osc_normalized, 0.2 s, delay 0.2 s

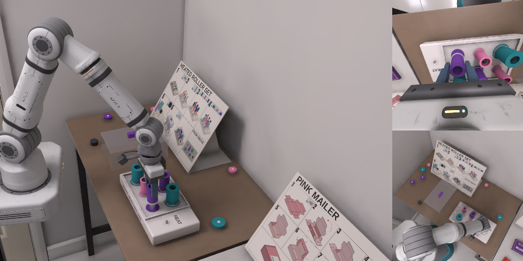R 469 -171 127, 3 1 -100, -25 97 0, 36. Base. Camera 349 -1252 1085, 19 81 -56, 98 -19 5

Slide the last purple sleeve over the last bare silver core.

[0.001, -0.001, -0.055, -0.002, 0.011, 0.001, 1.00, 0.000, 0.000, 0.000]
